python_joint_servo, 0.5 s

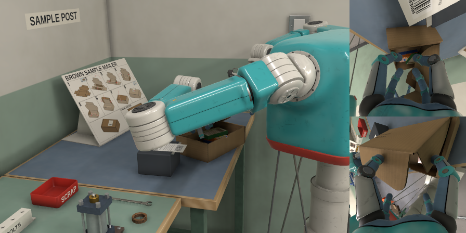R joints 80 55 -79 122 -91 40 33, 380 -34 161, 6 65 -76, -64 -56 -53, 116, tips 0 -66 122, 65 0 123, 0 63 123, -64 0 123. L joints 43 65 -48 131 -109 58 119, 390 156 115, 27 -55 -79, 69 68 -24, 33, tips 0 23 123, 24 0 123, 0 -24 123, -23 0 123. Torso joints 478. Base. Camera -445 1093 554, 68 -67 -30, -71 -70 -4
right.servo_j([1.397, 0.964, -1.377, 2.126, -1.581, 0.703, 0.573])
right.gripper.move(0.116)
right.move_thumb(0.000, -0.066, 0.122)
right.move_index(0.065, 0.000, 0.123)
right.move_middle(0.000, 0.063, 0.123)
right.move_ring(-0.064, 0.000, 0.123)
left.servo_j([0.750, 1.129, -0.832, 2.287, -1.911, 1.012, 2.082])
left.gripper.move(0.033)
left.move_thumb(0.000, 0.023, 0.123)
left.move_index(0.024, 0.000, 0.123)
left.move_middle(0.000, -0.024, 0.123)
left.move_ring(-0.023, 0.000, 0.123)
torso.move(0.478)
base.move(0.000, 0.000, 0.000)

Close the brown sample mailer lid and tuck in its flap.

right.servo_j([1.100, 0.880, -1.373, 2.387, -2.591, 0.894, 1.119])
right.gripper.move(0.100)
right.move_thumb(0.000, -0.061, 0.124)
right.move_index(0.064, 0.000, 0.123)
right.move_middle(0.000, 0.064, 0.123)
right.move_ring(-0.063, 0.000, 0.123)
left.servo_j([0.673, 1.118, -0.866, 2.307, -2.011, 0.976, 2.092])
left.move_ring(-0.024, 0.000, 0.124)
